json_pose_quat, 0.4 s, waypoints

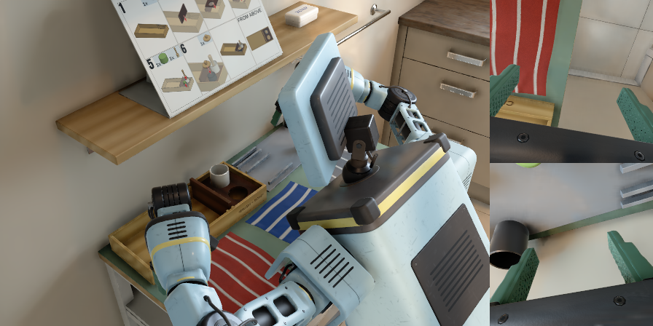R 652 -312 120, 43 1 -90, 0 100 1, 78. L 328 407 194, 0 0 -100, 0 100 0, 110. Base. Camera -299 819 1052, 57 -56 -61, -72 -69 -4
{"right": {"position": [0.652, -0.312, 0.120], "rotation": [0.220, 0.002, 0.976, 0.004], "gripper": 0.078}, "left": {"position": [0.328, 0.407, 0.194], "rotation": [0.000, 0.000, 1.000, 0.000], "gripper": 0.110}, "base": [0.000, 0.000, 0.000]}

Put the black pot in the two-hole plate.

{"right": {"position": [0.687, -0.425, 0.094], "rotation": [0.220, 0.003, 0.975, 0.003]}}
